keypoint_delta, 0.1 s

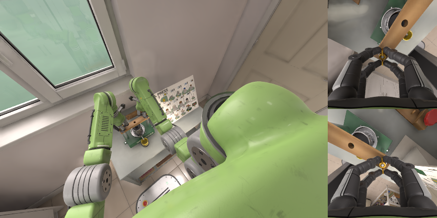R -120 641 429, 0 100 0, 37 0 93, 3, tips 18 -10 146, 18 9 147, -18 11 146, -18 -8 146. L -259 642 330, 0 100 0, 92 0 -39, 3, tips 19 9 146, 18 -10 146, -18 -8 147, -18 11 146. Base. Camera 853, 0 81 59, 100 0 0

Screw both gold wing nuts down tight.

R500500500501500491499500508t500494500i500506499m500506500r500493500 L500501501508499500492499498t500505499i500494500m500494499r500505500 B500500500
